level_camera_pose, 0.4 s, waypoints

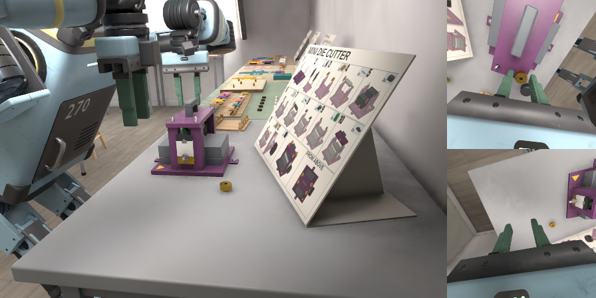R -146 124 542, 0 100 -1, 17 1 99, 40. L -96 169 878, 1 100 0, -100 1 3, 33. Base. Camera 311, -1 33 94, 100 4 0
R464531386500600499517501599040 L476542470501600500400501503033 B500500500

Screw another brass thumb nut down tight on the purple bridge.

R468532388500600499479501598040 L476537470501600500400501502034
